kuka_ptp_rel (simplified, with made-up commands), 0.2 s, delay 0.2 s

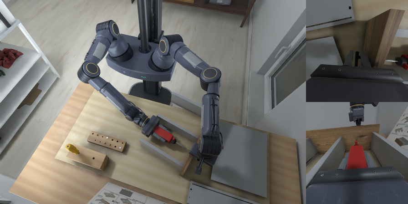R joints -10 91 31 70 107 30 0, 529 313 78, 27 96 -11, 96 -27 1, 42. L joints 43 66 61 40 -74 88 -24, 598 501 93, 0 2 -100, -26 -97 -2, 23. Torso joints 560. Base. Camera 854 364 988, -48 -17 -86, -31 95 -2

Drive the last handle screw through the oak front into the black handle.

R: GRIP(32.0)
L: PTP_REL {A1 0.09, A2 0.03, A3 -0.07, A4 0.20, A5 0.03, A6 -0.16, A7 0.10}
